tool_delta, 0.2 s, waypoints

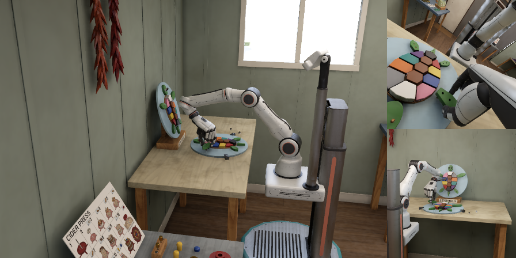R 88 973 2349, 0 100 0, 94 0 -35, 20, tips 22 39 176, 22 96 178, 9 64 89, -14 60 80, -31 59 72. Base. Camera 1032, 0 35 94, 100 -1 0

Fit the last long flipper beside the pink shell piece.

R500500500500500500485t501516496i502484496m500500500r500500500l501500500 B500500500
